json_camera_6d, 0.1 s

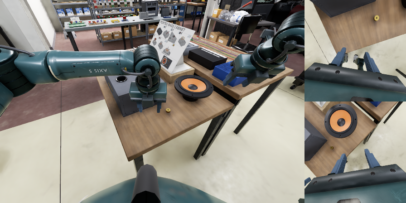R 298 -68 443, 5 33 94, 99 7 -7, 56. L -10 27 467, 2 59 81, 100 3 -4, 56. Base. Head -2 43. Camera 534, 0 -74 -68
{"right": {"position": [0.298, -0.068, 0.443], "rotation": [0.091, -0.941, 0.326, 0.995, 0.070, -0.075], "gripper": 0.056}, "left": {"position": [-0.010, 0.027, 0.467], "rotation": [0.048, -0.807, 0.589, 0.999, 0.028, -0.043], "gripper": 0.056}, "base": [0.000, 0.000, 0.000], "head": [-0.035, 0.744]}

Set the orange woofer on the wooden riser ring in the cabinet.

{"right": {"position": [0.299, -0.068, 0.443], "rotation": [0.091, -0.941, 0.326, 0.995, 0.071, -0.074], "gripper": 0.056}, "left": {"position": [-0.010, 0.027, 0.467], "rotation": [0.048, -0.806, 0.590, 0.999, 0.028, -0.042], "gripper": 0.056}, "base": [0.022, -0.034, 0.051], "head": [-0.035, 0.744]}
